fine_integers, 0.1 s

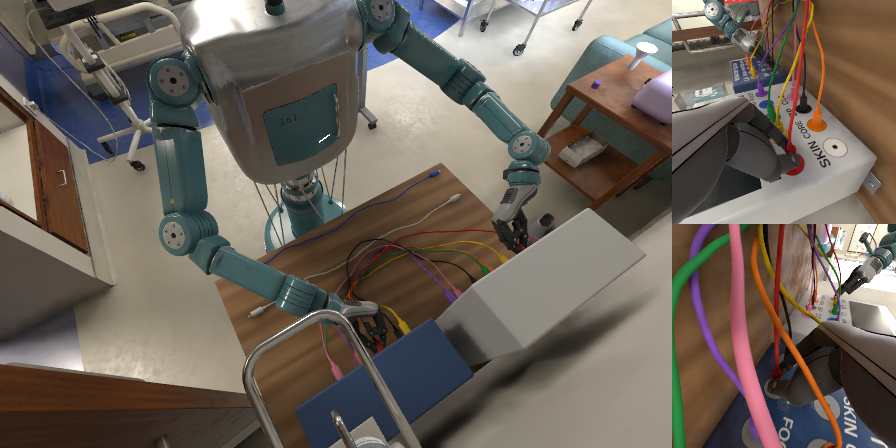R 663 -119 849, 81 1 -58, -1 100 0, 1, tips 16 36 124, 16 58 126, 7 45 63. L 662 277 920, 82 -1 -58, 1 100 0, 0, tips 17 -38 124, 16 -60 125, 6 -45 63. Base. Camera 728 -240 1582, -45 24 -86, 51 86 -3
66332,-11878,84903,-124,21909,70,59,1582,3587,12387,1632,5822,12591,696,4471,6274,66220,27701,91958,142,21859,-72,0,1703,-3752,12351,1612,-5981,12527,649,-4506,6280,0,0,0

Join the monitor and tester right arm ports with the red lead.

67531,-12336,85013,-13,21834,36,0,2079,7517,10237,2458,1699,9993,694,4469,6232,67402,28027,92068,64,21783,-16,0,2125,-7532,10193,2423,-2059,10141,639,-4513,6300,4,0,-1
